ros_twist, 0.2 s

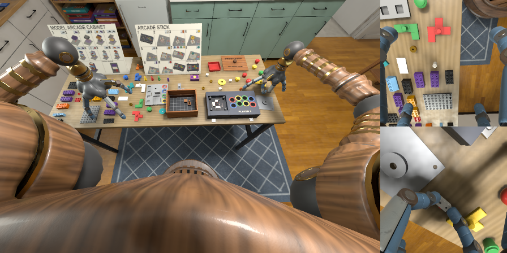R 736 -443 819, 0 0 -100, 100 1 0, 24, tips 0 -21 179, 133 0 168, 0 23 179, -133 0 167. L 415 454 969, 0 0 -100, -64 -77 0, 195, tips 0 110 179, 110 0 179, 0 -110 179, -110 0 179. Base. Camera 77 4 1522, 41 4 -91, 11 -99 0

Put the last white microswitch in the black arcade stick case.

right_twist: {linear: {x: -0.002, y: 0.000, z: 0.011}, angular: {x: 0.00, y: 0.00, z: 0.00}}
right_gripper: {position: 0.009}
right_thumb: {thumb_x: 0.000, thumb_y: 0.000, thumb_z: 0.000}
right_index: {index_x: 0.000, index_y: 0.000, index_z: 0.000}
right_middle: {middle_x: 0.000, middle_y: 0.000, middle_z: 0.000}
right_ring: {ring_x: 0.000, ring_y: 0.000, ring_z: 0.000}
left_twist: {linear: {x: 0.000, y: 0.000, z: 0.000}, angular: {x: 0.00, y: 0.00, z: 0.00}}
left_gripper: {position: 0.195}
left_thumb: {thumb_x: 0.000, thumb_y: 0.000, thumb_z: 0.000}
left_index: {index_x: 0.000, index_y: 0.000, index_z: 0.000}
left_middle: {middle_x: 0.000, middle_y: 0.000, middle_z: 0.000}
left_ring: {ring_x: 0.000, ring_y: 0.000, ring_z: 0.000}
cmd_vel: {linear: {x: 0.000, y: 0.000}, angular: {z: 0.00}}
